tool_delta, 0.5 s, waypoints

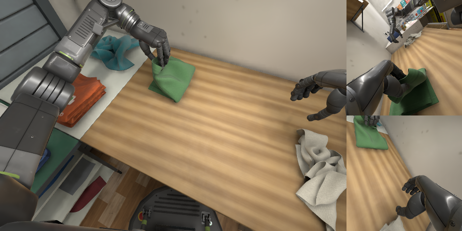R 335 324 220, 0 100 0, -18 0 98, 48, tips 15 15 124, 21 78 125, 4 78 125, -13 79 121, -27 81 109. L -48 355 422, 26 96 -11, -88 28 38, 0, tips 15 -36 124, 22 -51 126, 4 -50 127, -13 -47 121, -28 -49 109. Base. Head 5 50. Camera 1255, -1 86 52, 100 1 0

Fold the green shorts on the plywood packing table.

R500500500500500500501t500500501i500500500m500501500r500500500l500500501 L500541528512500500500t506456475i496528485m501516491r500499500l501499500 B500500500 E500500
